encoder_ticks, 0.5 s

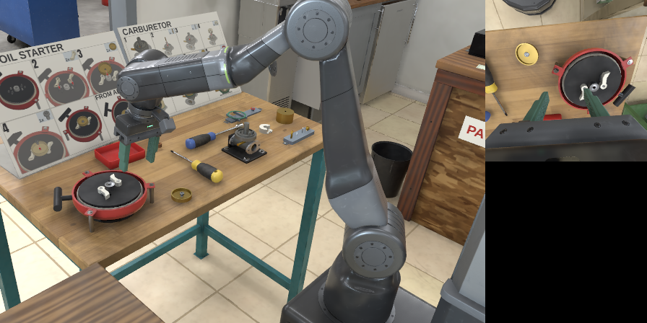R joints -28 30 78 -1 63 29, 566 195 105, 15 6 -99, 0 100 6, 64. Torso joints 385. Base. Camera -216 750 669, 56 -66 -50, -73 -68 8
1726,2390,2931,2038,2764,2374,64,385,0,0,2048

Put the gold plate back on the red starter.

1783,2246,3245,2046,2408,2065,64,385,0,0,2048
